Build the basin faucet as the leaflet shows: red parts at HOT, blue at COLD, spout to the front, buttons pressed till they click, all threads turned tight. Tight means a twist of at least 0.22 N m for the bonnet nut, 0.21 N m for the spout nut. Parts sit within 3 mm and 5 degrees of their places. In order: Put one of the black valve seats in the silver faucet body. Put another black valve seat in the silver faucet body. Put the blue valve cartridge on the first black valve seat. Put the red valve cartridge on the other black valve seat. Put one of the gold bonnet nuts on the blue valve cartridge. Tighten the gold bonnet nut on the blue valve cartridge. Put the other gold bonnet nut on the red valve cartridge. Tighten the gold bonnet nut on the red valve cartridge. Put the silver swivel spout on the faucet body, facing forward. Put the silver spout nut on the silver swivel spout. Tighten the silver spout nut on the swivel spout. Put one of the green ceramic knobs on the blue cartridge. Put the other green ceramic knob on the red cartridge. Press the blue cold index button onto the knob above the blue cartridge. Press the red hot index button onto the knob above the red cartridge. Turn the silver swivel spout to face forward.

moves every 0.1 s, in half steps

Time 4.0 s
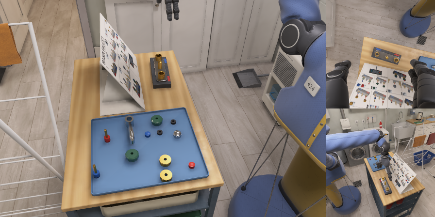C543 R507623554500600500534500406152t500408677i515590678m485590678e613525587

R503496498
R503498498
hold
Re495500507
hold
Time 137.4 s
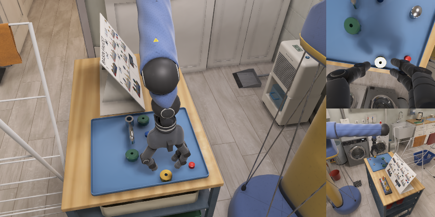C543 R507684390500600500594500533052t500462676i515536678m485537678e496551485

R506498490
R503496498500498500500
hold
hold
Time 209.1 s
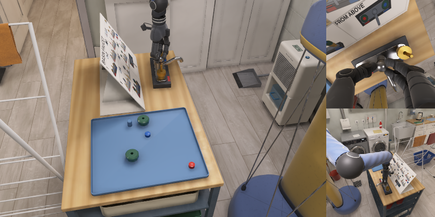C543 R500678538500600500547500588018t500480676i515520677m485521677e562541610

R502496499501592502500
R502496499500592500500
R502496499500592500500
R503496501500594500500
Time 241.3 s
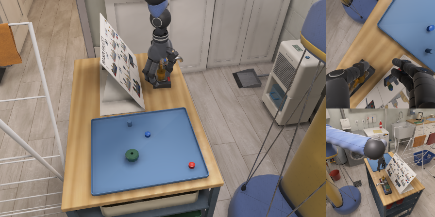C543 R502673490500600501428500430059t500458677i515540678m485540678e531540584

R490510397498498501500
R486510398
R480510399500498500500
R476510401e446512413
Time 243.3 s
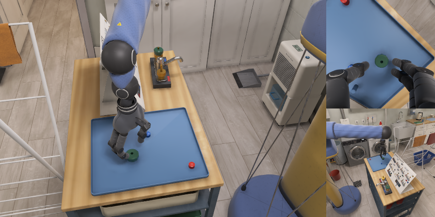C543 R478684409500600500431500427059t500458677i515540678m485540678e497550504

hold
R502516499e500508491
R500536500
R500542500
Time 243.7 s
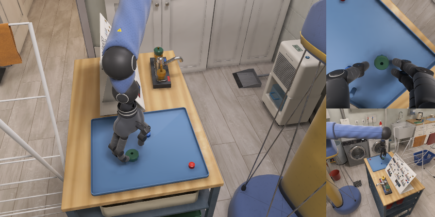C543 R477689409500600500431500427059t500458677i515540678m485540678e497552503

R501540497500500500500
R503532498
R504518500
R504506500
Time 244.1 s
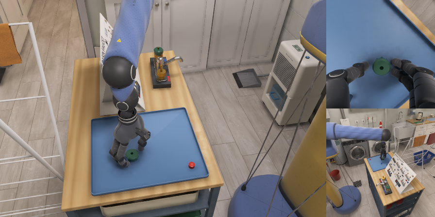C543 R477696409500600500431500427059t500458677i515540678m485540678e497557501

hold
R502498499
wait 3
Rt500505500i500495500m500495500
R501496497
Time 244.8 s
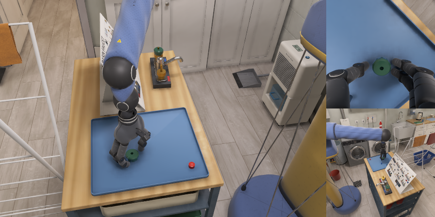C543 R477696409500600500431500427058t500459677i515540678m485539678e497557502

Rt500505500i500495500m500495500
Rt500505500i500495500m500495500
Rt500505500i500495500m500495500
Rt500505500i500495500m500495500
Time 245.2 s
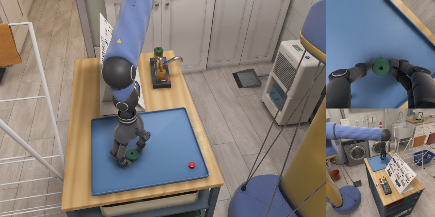C543 R477696409500600500431500427045t500465677i515533678m485533678e497557501

Rt500505500i500495500m500495500
Rt500501500i500499500m500495500
Rt500503499i500498499m500498499
Rt500509497i500494498m500495498
Rt500515496i500490497m500491497
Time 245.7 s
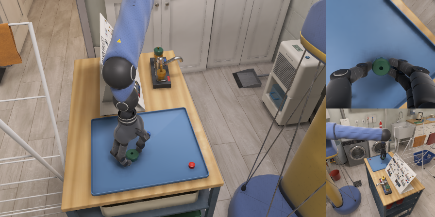C543 R477696409500600500431500427039t500468676i515531678m485530678e497557501

Rt500514496i500489498m500490498
Rt500514496i500488497m500489497
hold
hold
R502488499
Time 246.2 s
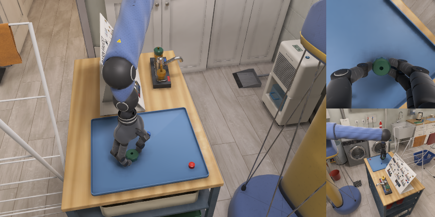C543 R477696409500600500431500427038t500469676i515530678m485529678e497557501

R503478501
R503468505
R506462515e498476517
R512460537e501474538
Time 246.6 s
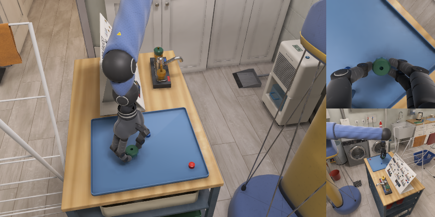C543 R477690411500600500431500427038t500469676i515530678m485529678e497553504

R517464562e506478563
R521468587e511476585
R523470597
R525472601
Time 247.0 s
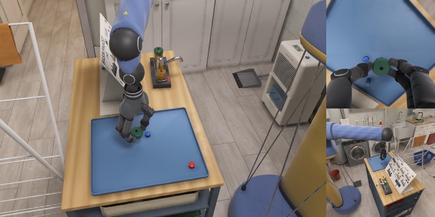C543 R481683428499600500431499427038t500469676i515530678m485529678e499548523

R527474600
R527474600e530478593
R524474599
R524472599
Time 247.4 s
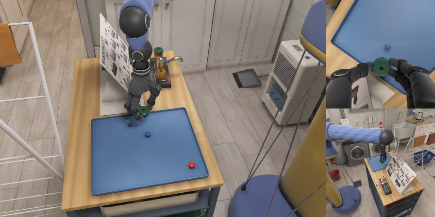C543 R486678451499600499431499427038t500469676i515530678m485529678e507543545

R525474601
R526474603e549486592
R528476602e555484593
R527474600e559488588
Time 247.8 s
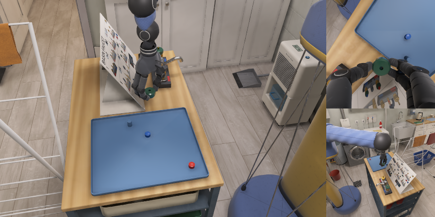C543 R492673474499600499431499427038t500469676i515530678m485529678e518540567

R525472601e566488592
R525474601e571492589
R525474601e577494587
R525474601e578500582
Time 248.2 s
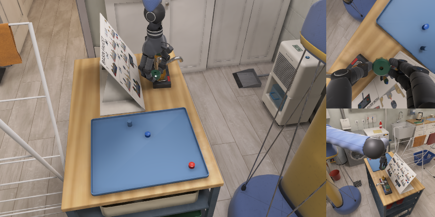C543 R496669494500600499431499427038t500469676i515530678m485529678e534537587

R525474596e582500576
R521476587e576500565
R520480572
R514486549
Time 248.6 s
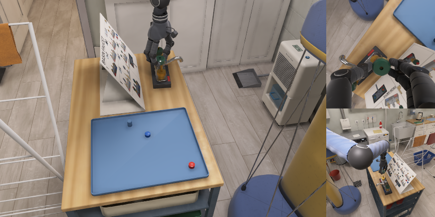C543 R502663516500600499431499427038t500469676i515530678m485529678e551537602

R509492532
R505500513
R502510503
R502512499
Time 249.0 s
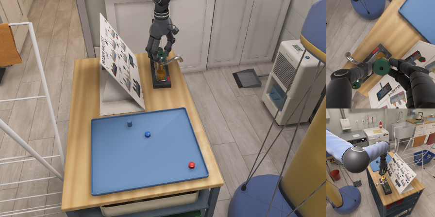C543 R502664520500600500431500427038t500469676i515530678m485529678e555538605

R503508498
R503504498
R504502500
hold
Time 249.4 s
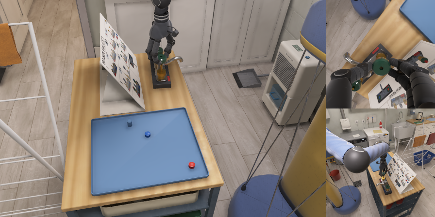C543 R503666521500600500431500427038t500469676i515530678m485529678e554538605

hold
hold
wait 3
R502502499
R503510498
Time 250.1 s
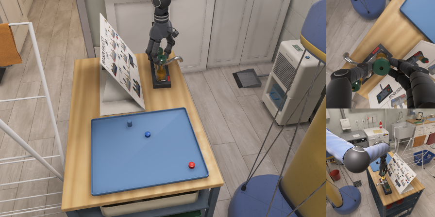C543 R502667521500600500431500427038t500469676i515530678m485529678e554539604

R503512498
R503510498
R503510498
R503510498
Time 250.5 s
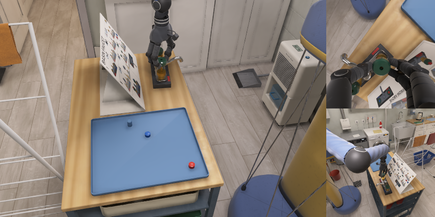C543 R503671520500600500431500427038t500469676i515530678m485529678e553539604

R502514499
R502520499
R503522498
R503522498
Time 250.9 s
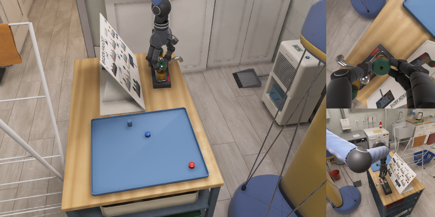C543 R502676520500600500431500427038t500469676i515530678m485529678e552541603

R504520500e494504494
R504518500e492498493
R502510499e499502498
hold
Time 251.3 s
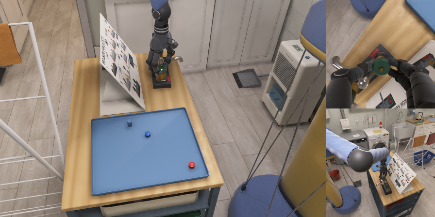C543 R502679521500600500431500427038t500469676i515530678m485529678e550541602

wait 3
Rt500510497i500491498m500492498
Rt500504499i500497499m500497499
Rt500499500i500501500m500501500
Rt500498500i500502500m500502500
Rt500497500i500503500m500503500
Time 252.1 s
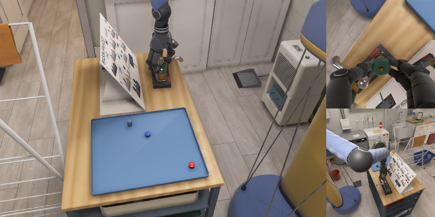C543 R502679521500600500431500427041t500467677i515532678m485531678e551541602

R503496498t500496500i500504500m500504500
Rt500495500i500505500m500506500
Rt500496500
Rm500503500
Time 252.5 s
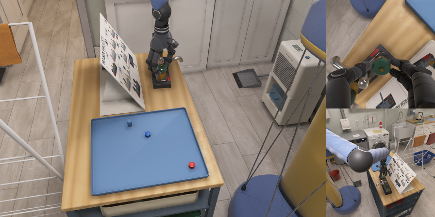C543 R503679521500600500431500427051t500462677i515537678m485537678e551541602

hold
Rt500499500
hold
R502494499
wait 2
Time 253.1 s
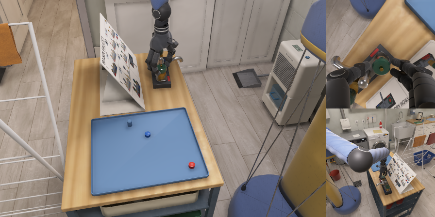C543 R502679521500600500431500427054t500461677i515538678m485537678e551541602

hold
R503482498
R503466498
R503460498
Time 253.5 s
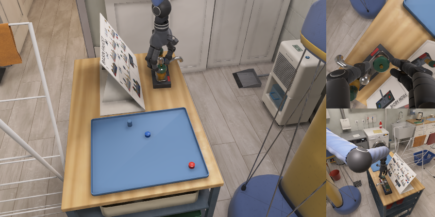C543 R502675520500600500431499427054t500461677i515538678m485537678e552540603

R503462498
R502464499
R502468499
R503482498
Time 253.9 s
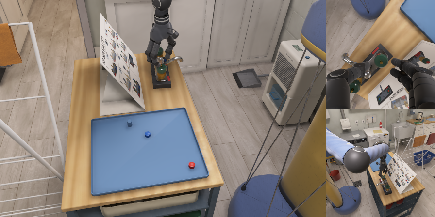C543 R503668521500600500431499427054t500461677i515538678m485537678e554539604

hold
hold
hold
Rt500497501i500503501m500503501
Rt500484505i500515504m500515504
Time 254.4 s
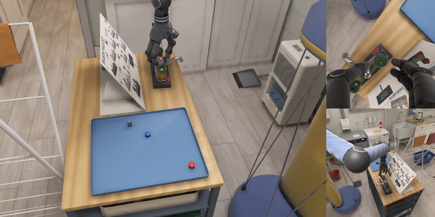C543 R503668520500600500431500427055t500460677i515538678m485538678e554539604

Rt500466505i500531504m500531504
R502496499t500458501i500545500m500545500
Rt500466496i500534497m500534497
Ri500524495m500524495
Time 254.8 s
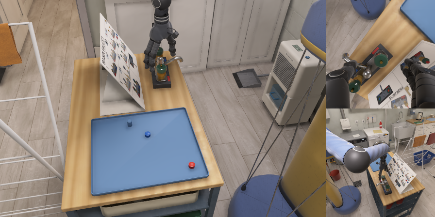C543 R502668521500600500431500427139t500419680i515580681m485580681e554539604

Rt500488496i500510497
hold
Rt500496499
R503498494t500506500i500495500m500495500
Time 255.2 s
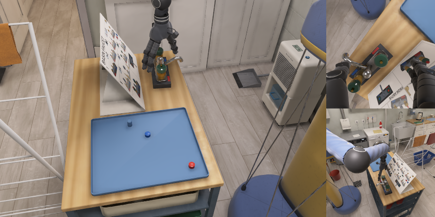C543 R502668521500600500431500427152t500407676i515590678m485590678e554539604

R502502478t500513500i500488500m500488500
R497506458t500512500m500488500e463496475
R492512438t500510499i500490499m500489499
R490514425t500507500i500490500m500489500
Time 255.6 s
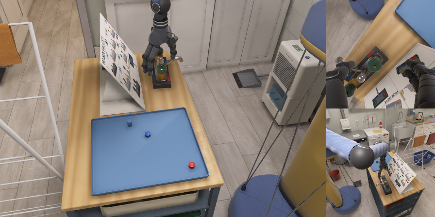C543 R501670512500600500431500427133t500421677i515577678m485577678e546538598

R492516422t500506500i500489500m500488500
R492516422t500506500i500488500m500488500
R494516421t500507500i500489500m500488500e442504441
R491514420t500507500i500489500m500488500
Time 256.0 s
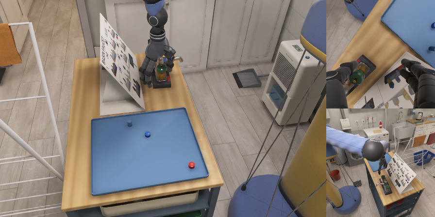C543 R499674495500600500431500427111t500429677i515563678m485562678e532540584

R492514422t500508500i500488500m500488500
R492516422t500508500i500489500m500488500
R492516422t500509500i500488498m500488495e453514433
R492516422t500509500i500488492m500488490e455512433
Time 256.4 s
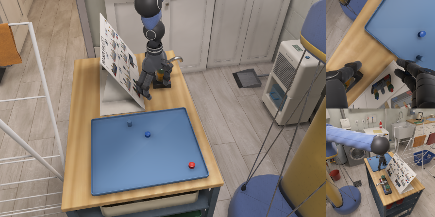C543 R496678478500600500431500427087t500439677i515550678m485547677e520542569

R491516420t500510500i500488487m500487483e458512434
R492516422t500509500i500488485m500489487e462518432
R491514420t500511495i500489489m500490492e463516431
R492516422t500512489i500490494m500491497e467522429
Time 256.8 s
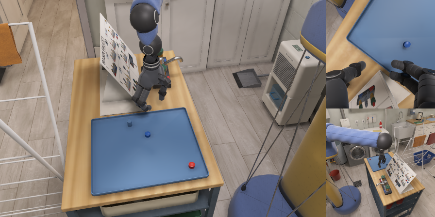C543 R494683461500600500431500427059t500451676i515533662m485532661e510545553

R492516422t500512485i500492498m500495499e469518428
R493518423t500512487m500496500
R491514423t500510492
R493512431t500508496
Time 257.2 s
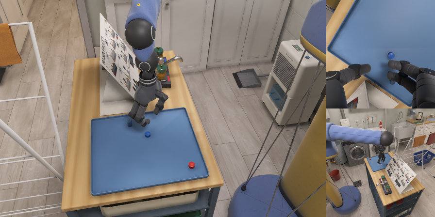C543 R491687444500600500431500427036t500467660i515526660m485526660e504549536

R496510447t500506499
R498506469t500495503i500498499m500498499
R501500486t500502500i500501500m500500499
Ri500501500m500501500
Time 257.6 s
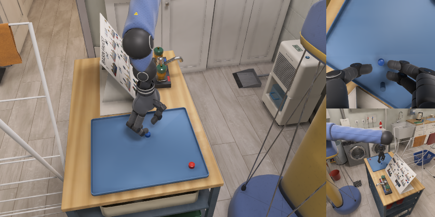C543 R490689436500600500431500427034t500468660i515525659m485525660e501551529

Rm500501500
hold
hold
R501516502e500508496
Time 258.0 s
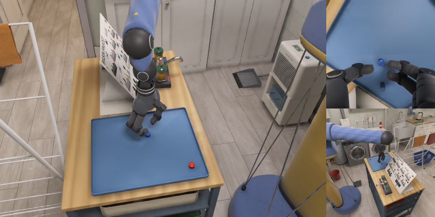C543 R490689436500600500431500427030t500473658i515526660m485526660e501551529

R500536504e501518497
R501544502e502528495
R503540501e502526495
R502528499
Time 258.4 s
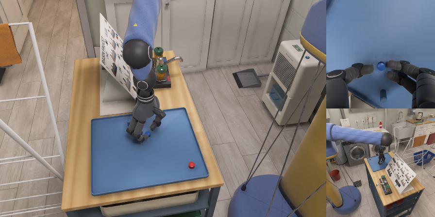C543 R490699436500600500431500427030t500473658i515526660m485526660e501555527

R503518498
R504508500
hold
hold
hold
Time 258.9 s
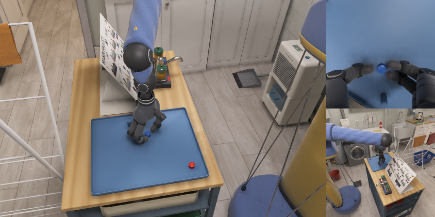C543 R490701436500600500431500427030t500473658i515526660m485526660e502557527

Rt500505500i500496500m500496500
hold
Ri500495500m500496500
Rt500503500i500495500m500496500
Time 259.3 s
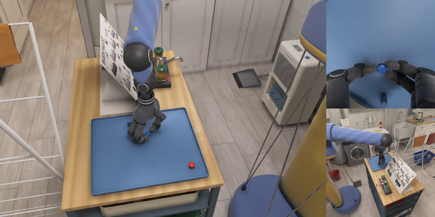C543 R490701436500600500431500427021t500477659i515522660m485522660e502557527

Ri500496500m500496500
Rt500503500i500495500m500496500
Rt500503500i500496500m500496500
Rt500504500i500496500m500496500
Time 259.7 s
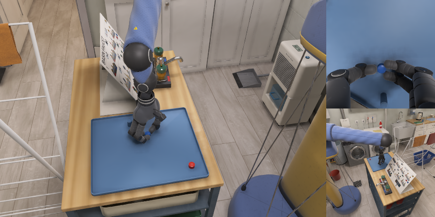C543 R490701436500600500431500427014t500480659i515517660m485518660e502557527

Rt500504500i500495501m500496501
Rt500499499i500501500m500496500
Rt500500499i500499500m500500499
Rt500502498i500498498m500499498
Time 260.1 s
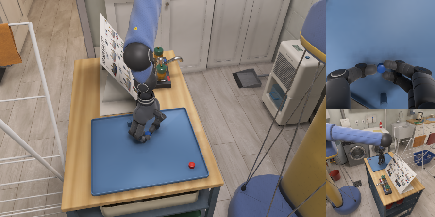C543 R490701436500600500431500427012t500480659i515516660m485515660e502557527

Rt500504498
hold
Rm500498500
Rt500503499i500497499
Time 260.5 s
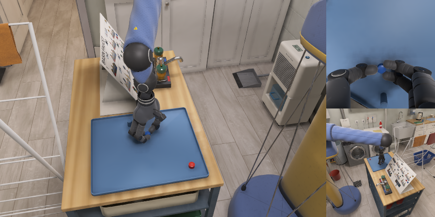C543 R490701436500600500431500427011t500482658i515515660m485515660e502557527

hold
Rm500497499
hold
Rt500504499
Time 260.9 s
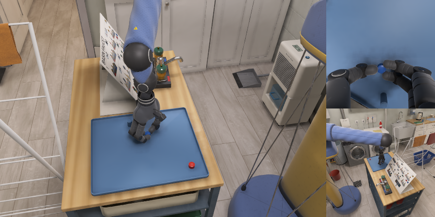C543 R490701436500600500431500427010t500482658i515515660m485515660e502557527

Ri500497499
hold
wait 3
R502488499
R502478499
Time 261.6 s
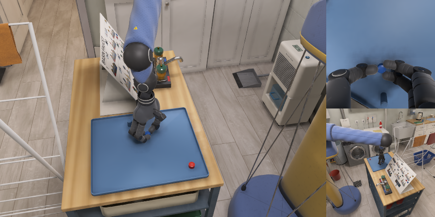C543 R490700436500600500431500427010t500482659i515515660m485515660e502557527

R503466501
R504458507
R506448527
R507446549e515464558
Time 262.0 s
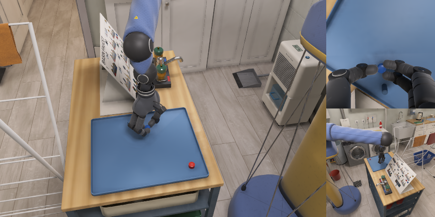C543 R490692439500600500431500427010t500482659i515515660m485515660e503552532

R507452577e523466574
R509460594i500496498e533470591
R510468603m500496498e541476596
R508472603t500504498i500495497
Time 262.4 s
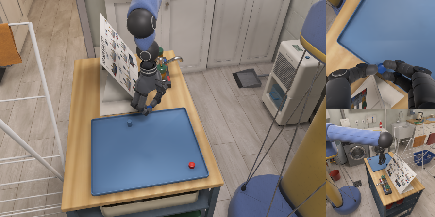C543 R491684456499600499431499427010t500482659i515515660m485515660e510545552

R510474603502502499500
R510476603i500495498
R510476603e558486587
R510476603e562484585
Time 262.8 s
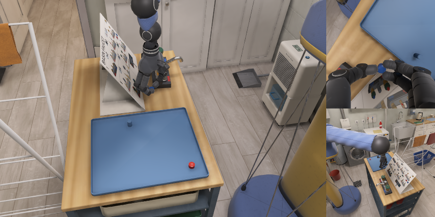C543 R493678482500600500431499428010t500482659i515514660m485515660e522541573

R510474603e567484586
R511476604502502499500e571494581
R509474605e575494580
R508474603e576494574
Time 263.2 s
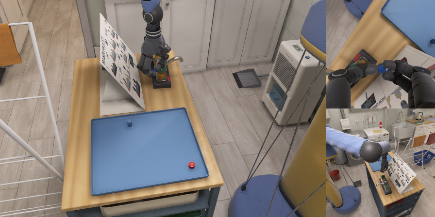C543 R495673505500600500430500428010t500482659i515514660m485515660e538539591

R511476604e580496572
R510476603e581500567
R510474603e583502561
R509474605502502499500
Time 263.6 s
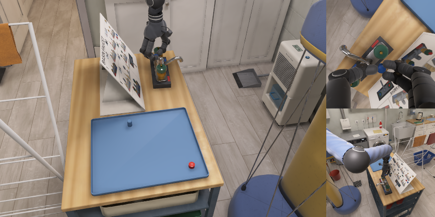C543 R497668529500600499430500428010t500482659i515514660m485515660e557538606

R508476603
R510480603
R509484589
R507490574
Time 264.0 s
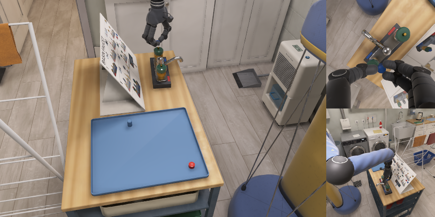C543 R498664551500600499430500429010t500482659i515514660m485515660e574540616

R504500548503502501500
R502510524
R503516510
R503518501
